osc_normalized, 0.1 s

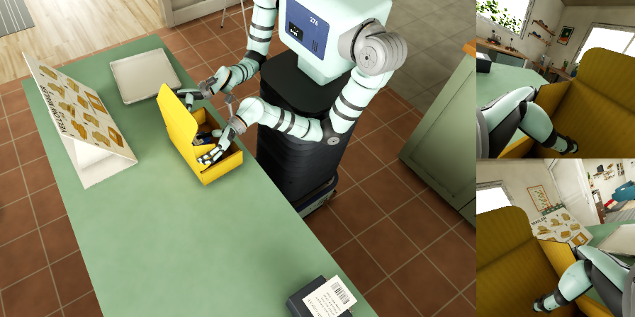R 530 -97 974, 84 44 -33, 46 -89 -1, 72, tips 13 -2 104, 18 84 105, 3 81 105. L 531 74 975, 83 -46 -32, -48 -88 1, 72, tips 12 1 104, 18 -84 105, 4 -82 105. Base. Camera 763 625 1775, -31 -47 -83, -82 57 -1

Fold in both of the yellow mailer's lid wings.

[0.004, 0.019, 0.000, 0.000, 0.000, 0.000, -0.78, 0.000, 0.000, 0.000, 0.000, 0.000, 0.000, 0.000, 0.000, 0.000, 0.003, -0.014, -0.001, 0.000, 0.000, 0.000, -0.78, 0.000, 0.000, 0.000, 0.000, 0.009, 0.001, 0.000, 0.000, 0.000, 0.000, 0.000, 0.000]
